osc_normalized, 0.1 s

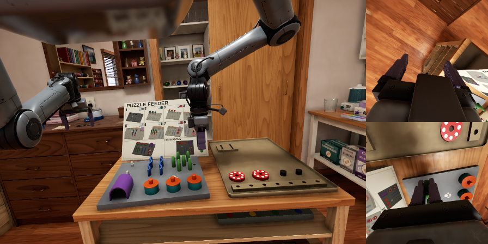R 347 -210 107, 0 0 -100, -100 3 0, 14. L 543 326 193, 28 8 -96, 30 -95 0, 94. Base. Camera -300 -103 361, 97 -6 -23, -8 -99 -8

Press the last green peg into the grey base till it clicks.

[0.019, 0.033, -0.091, 0.000, 0.000, 0.000, 0.82, 0.000, 0.000, 0.000, 0.000, 0.000, 0.000, -1.00, 0.000, 0.000, 0.000]
